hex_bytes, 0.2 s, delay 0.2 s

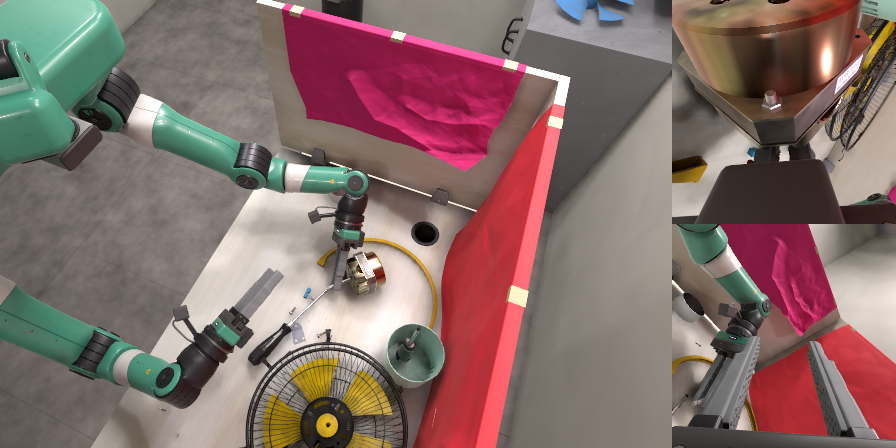R -122 730 311, 62 -11 78, 40 -81 -43, 48. L -2 921 373, -19 63 -76, 27 -71 -65, 8. Base. Camera 1714, 0 86 50, 100 0 0

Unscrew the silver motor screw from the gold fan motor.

80080080080080080067480882C82D7C287B785FFF800800800
